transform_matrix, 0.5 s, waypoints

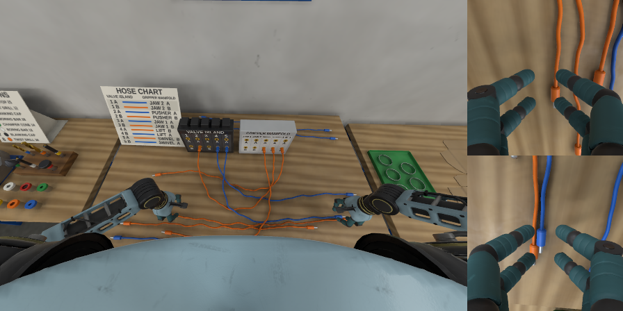R 236 -439 912, 0 0 -100, 99 12 0, 22, tips 19 -19 131, 19 19 131, -19 19 131, -19 -20 131. L 252 248 913, 1 -1 -100, -99 15 -1, 22, tips 19 19 132, 19 -19 131, -19 -19 131, -19 19 131. Base. Head 0 60. Camera 118 0 1575, 51 0 -86, 0 -100 0
right matrix: -0.118 0.993 -0.002 0.236 0.993 0.118 -0.002 -0.439 -0.002 -0.002 -1.000 0.912; gripper: 0.022; thumb: 0.019 -0.019 0.131; index: 0.019 0.019 0.131; middle: -0.019 0.019 0.131; ring: -0.019 -0.020 0.131
left matrix: -0.152 -0.988 0.005 0.252 -0.988 0.152 -0.006 0.248 0.005 -0.006 -1.000 0.913; gripper: 0.022; thumb: 0.019 0.019 0.132; index: 0.019 -0.019 0.131; middle: -0.019 -0.019 0.131; ring: -0.019 0.019 0.131
base: 0.000 0.000 0.000
head: 0.002 1.039

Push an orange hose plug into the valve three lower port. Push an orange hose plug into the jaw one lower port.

right matrix: -0.072 0.997 -0.001 0.222 0.997 0.072 -0.004 -0.457 -0.004 -0.001 -1.000 0.898
left matrix: -0.102 -0.995 0.005 0.238 -0.995 0.101 -0.005 0.263 0.004 -0.006 -1.000 0.898; thumb: 0.019 0.020 0.131; ring: -0.019 0.019 0.132
